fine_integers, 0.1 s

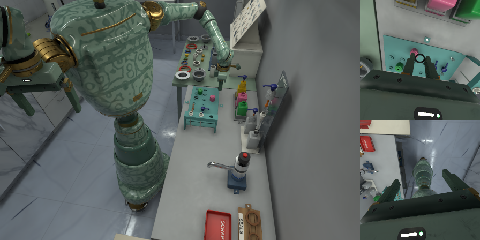R 279 -361 522, 0 0 -100, -72 -69 0, 110. L 332 472 124, 0 0 -100, 49 -87 0, 26. Base. Camera 782 -453 880, -44 53 -72, 78 63 -1
27865,-36087,52193,-28841,12331,-9,11000,33168,47229,12359,30385,7923,-4,2571,0,0,0

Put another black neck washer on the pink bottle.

27860,-36103,52198,-28835,12330,-2,11000,38071,49070,13432,30426,7929,69,2248,-5,3,-1
